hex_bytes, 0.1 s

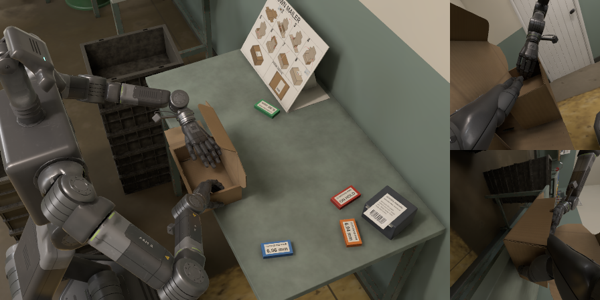R -61 1389 976, 67 71 22, -37 7 93, 11, tips 14 38 125, 21 66 124, 4 63 124, -12 64 121, -27 66 109. L -140 1408 1165, 9 91 -41, -54 39 75, 27, tips 50 -105 75, 27 -144 96, 4 -150 106, -17 -144 98, -40 -124 82. Base. Camera 1415, -2 76 65, 100 3 0

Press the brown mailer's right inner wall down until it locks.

800800800800800800FFF800800800800800800800800800800800800800800800800800800800800800B83800800800800800800800800800800800800800800800800800800
